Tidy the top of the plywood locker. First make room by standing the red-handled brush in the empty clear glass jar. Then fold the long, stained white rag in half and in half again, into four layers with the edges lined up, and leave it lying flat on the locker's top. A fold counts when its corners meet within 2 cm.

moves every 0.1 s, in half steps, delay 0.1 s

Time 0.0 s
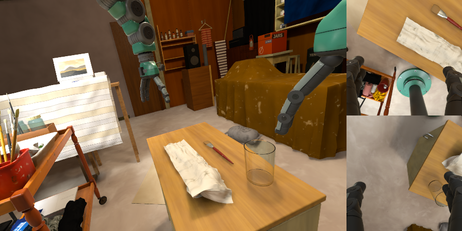C518 R550534293500600500430500571126t500425646i512574647m488574647e508430260 L474535409500600500570500429126t500575645i512426647m488426647e438428372

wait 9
L502500499500502500500t500499500i500501500m500501500
L510500497500510500500t500494500i500506500m500506500
L523502494500520500500t500488500i500512500m500512500
L543508489500538500500t500489500i500512500m500512500
L557514485500554500500t500490500i500511500m500511500
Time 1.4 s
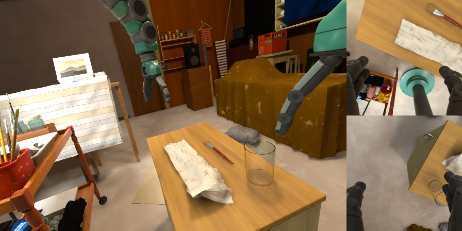C518 R550534293500600500430500571126t500425646i512574647m488574647e508430260 L479536408500600500558500419110t500564646i512437647m488437647e442430372

L567520485500562500500t500493500i500511500m500511500
L572524484500566500500t500495500i500511500m500511500
L569532484500568500500t500495500i500511500m500511500
L569534484500568497500t500494500i500511497m500511497
L566538483500566497500t500492499i500511492m500511492
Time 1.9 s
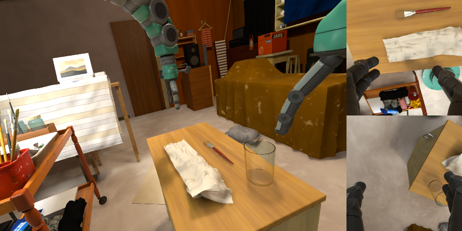C518 R550534293500600500430500571126t500425646i512574647m488574647e508430260 L497543403499600500500500400084t500555646i512454646m488454646e455440371

L562544484500566500500t500491500i500512487m500512487
L561544487502568499500t500491497i500512487m500512487
L557550485499568498500t500491494i500511491m500511491
L554552485499566498500t500491490i500511496m500511496
L553554486500566497500t500490488i500504499m500504499
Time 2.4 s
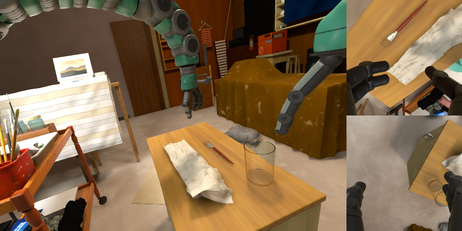C518 R550534293500600500430500571126t500425646i512574647m488574647e508430260 L513556399499600500442499419050t500540640i512473631m488473631e467455370

L547562488500568497500t500489490i500504500m500504500
L542562492500566497500t500491494
L535570493502562499500t500493497i500502500m500502500
L531568494502554499500t500495499
L523570494499532498500t500504502i500502499m500502499
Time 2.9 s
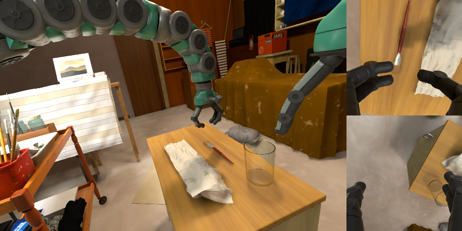C518 R550534293500600500430500571126t500425646i512574647m488574647e508430260 L524573397499600500406500465033t500527629i512477631m488477631e475474371

L513568494t500497500i500501500m500501500
L506552498502502499500t500497500
L503532500
L503512500
hold
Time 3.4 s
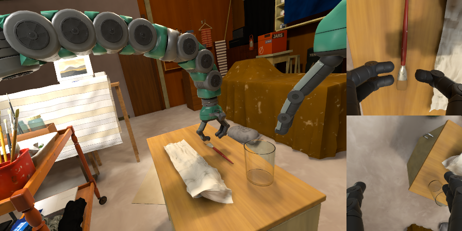C518 R550534293500600500430500571126t500425646i512574647m488574647e508430260 L526585396500600500405500470030t500524630i512477631m488477631e477484371

hold
hold
L500508503
L500520503
L498538504
